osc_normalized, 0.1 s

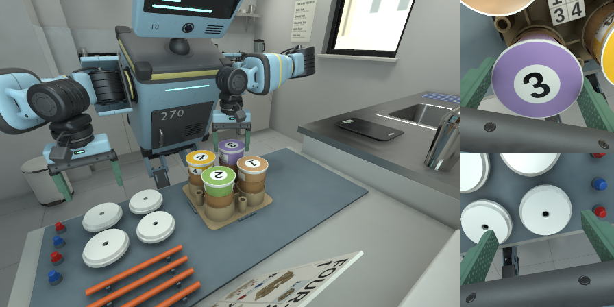R 380 -356 139, 0 0 -100, -5 -100 0, 94. L 397 31 142, 0 1 -100, -54 -84 -1, 88. Base. Camera 883 -322 446, -71 51 -48, 58 82 1

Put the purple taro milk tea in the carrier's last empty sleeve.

[0.000, 0.000, 0.000, 0.000, 0.000, 0.000, -0.71, 0.000, 0.000, -0.032, 0.000, 0.000, 0.000, -0.43, 0.000, 0.000, 0.000]
